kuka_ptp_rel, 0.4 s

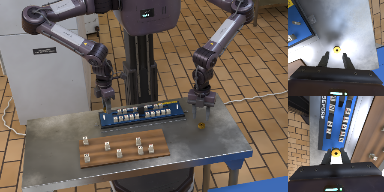R joints 92 79 -125 130 -63 -20 -139, 291 -297 84, 1 0 -100, 99 10 1, 29. L joints 82 19 -108 83 -68 -5 116, 481 64 62, 0 0 -100, 62 78 0, 44. Torso joints 877. Base. Camera 1735 -615 1118, -79 27 -55, 35 94 -4

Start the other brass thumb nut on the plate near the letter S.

R: PTP_REL {A1 -3.93, A2 4.71, A3 0.76, A4 -0.55, A5 2.57, A6 -1.67, A7 -9.18}
R: GRIP(0.1)
L: PTP_REL {A1 -0.02, A2 -0.09, A3 -0.03, A4 -0.15, A5 0.02, A6 0.04, A7 -0.04}
